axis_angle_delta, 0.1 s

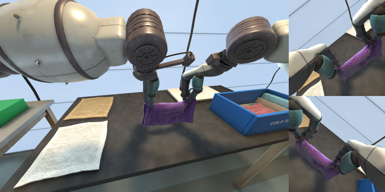R 607 -287 186, -1 -1 -100, 99 14 -1, 0, tips 22 52 151, 29 70 154, 6 66 152. L 610 -107 186, 0 -1 -100, -98 18 0, 0, tips 23 -50 152, 30 -71 154, 6 -68 152. Base. Head -11 29. Camera 277 -17 404, 86 -17 -48, -20 -98 0

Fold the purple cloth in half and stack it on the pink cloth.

right position: -0.1 -0.1 0.0; rotation: 0.84 -0.55 -0.02 0.1; thumb: 0.3 2.6 -1.2; index: -0.1 -2.0 -0.8; middle: 0.0 -0.5 -0.3
left position: 0.0 -0.1 0.0; rotation: 0.89 -0.46 -0.01 0.1; thumb: 0.3 -2.7 -1.2; index: -0.1 2.1 -0.8; middle: 0.0 0.6 -0.3
base: -2.2 -2.8 0.0
head: -0.1 0.0
